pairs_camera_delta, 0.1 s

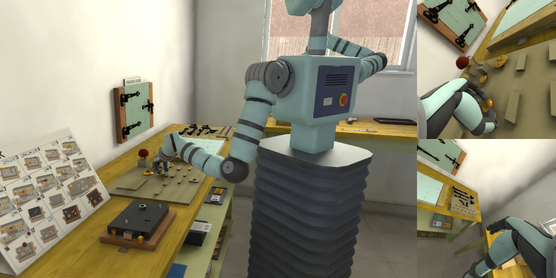R 495 -361 1588, -2 97 26, -60 -22 77, 81, tips 13 -10 103, 18 89 104, 3 90 105. L -196 156 1218, -4 95 29, 68 24 -69, 10, tips 15 -23 91, 15 -54 92, 5 -37 57. Base. Camera 478, 2 -96 -27

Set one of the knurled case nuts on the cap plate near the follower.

L: position x=+0 y=-1 z=+0 grip=-10 thumb thumb_x=+0 thumb_y=-3 thumb_z=-1 index index_x=+1 index_y=+5 index_z=-2 middle middle_x=+0 middle_y=+0 middle_z=-2 | base forward=+0 left=+0 turn_left=+0.0
